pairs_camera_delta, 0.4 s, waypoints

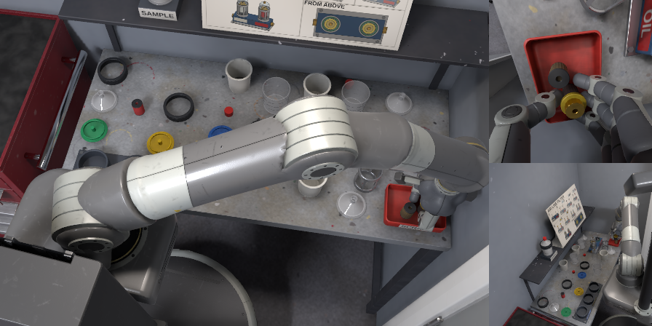R 427 101 1237, 6 35 93, 31 -89 32, 24, tips 0 -22 175, 30 12 176, 0 25 179, -30 14 176. Base. Camera 1199, -1 -44 -90

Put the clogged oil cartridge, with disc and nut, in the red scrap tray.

position x=+1 y=-1 z=+0 rotation rx=+0.0 ry=+0.0 rz=-0.1 grip=+13 thumb thumb_x=+0 thumb_y=-9 thumb_z=+0 index index_x=+0 index_y=+12 index_z=+0 middle middle_x=+0 middle_y=+8 middle_z=+0 ring ring_x=+0 ring_y=+12 ring_z=+0 | base forward=+0 left=+0 turn_left=+0.0
